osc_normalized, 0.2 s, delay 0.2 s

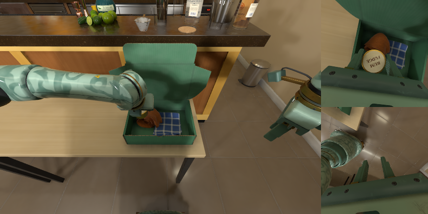R 351 -315 231, 0 -1 -100, 65 -76 0, 34. L 500 78 158, 48 0 -88, -1 -100 0, 56. Base. Head 0 49. Camera 177 0 533, 66 0 -75, 0 -100 0

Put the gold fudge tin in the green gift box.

[0.000, 0.000, 0.000, 0.000, 0.000, 0.000, 0.38, 0.007, -0.276, -0.048, -0.002, 0.003, 0.003, 0.17, 0.000, 0.000, 0.000, 0.000, 0.000]
